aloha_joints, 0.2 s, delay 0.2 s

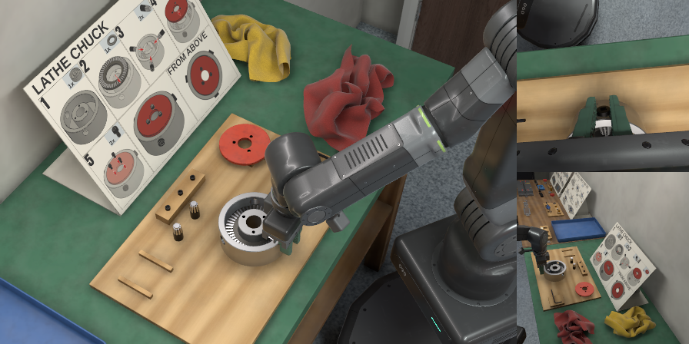R joints 6 16 103 0 61 49, 412 -104 55, 0 0 -100, 82 57 0, 17. Torso joints 347. Camera 715 488 1147, -23 -55 -80, -92 39 -1
[0.109, 0.273, 1.796, 0.002, 1.071, 0.848, 0.15, 0.347]

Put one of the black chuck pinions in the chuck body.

[0.109, 0.273, 1.794, 0.002, 1.074, 0.848, 0.29, 0.347]
